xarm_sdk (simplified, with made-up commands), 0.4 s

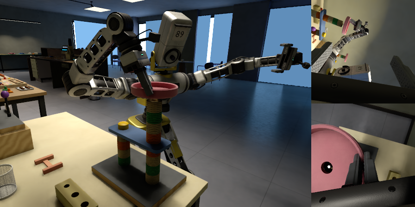R 410 -357 407, 32 27 -91, 65 -76 0, 6. L 480 343 499, -1 -100 2, 14 2 99, 110. Base. Camera 874 -683 533, -77 58 -28, 60 80 2
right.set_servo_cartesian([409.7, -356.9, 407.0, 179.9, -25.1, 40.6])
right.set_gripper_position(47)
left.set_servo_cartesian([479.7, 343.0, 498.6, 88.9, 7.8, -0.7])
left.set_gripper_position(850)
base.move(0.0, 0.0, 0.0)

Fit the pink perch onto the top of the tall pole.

right.set_servo_cartesian([409.1, -358.0, 384.2, 180.1, -25.1, 40.5])
right.set_gripper_position(0)
